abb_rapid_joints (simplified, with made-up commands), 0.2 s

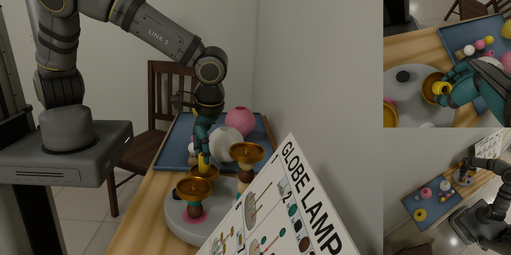R joints 51 30 45 104 -12 60 -111, 433 -86 98, 14 -41 -90, -29 85 -43, 25, tips 12 19 104, 19 57 105, 4 57 105. Torso joints 506. Base. Camera 479 -659 410, -12 92 -38, 99 12 -3
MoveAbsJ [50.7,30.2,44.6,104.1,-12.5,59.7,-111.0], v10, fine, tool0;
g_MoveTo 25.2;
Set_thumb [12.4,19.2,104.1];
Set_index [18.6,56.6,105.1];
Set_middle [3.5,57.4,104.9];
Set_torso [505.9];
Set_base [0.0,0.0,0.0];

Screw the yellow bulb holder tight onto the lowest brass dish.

MoveAbsJ [47.1,26.9,37.9,105.5,-6.4,52.2,-82.9], v150, fine, tool0;
g_MoveTo 10.5;
Set_thumb [14.9,41.7,97.0];
Set_index [17.3,42.6,100.9];
Set_middle [4.1,48.8,101.9];
Set_base [0.0,-0.1,0.0];
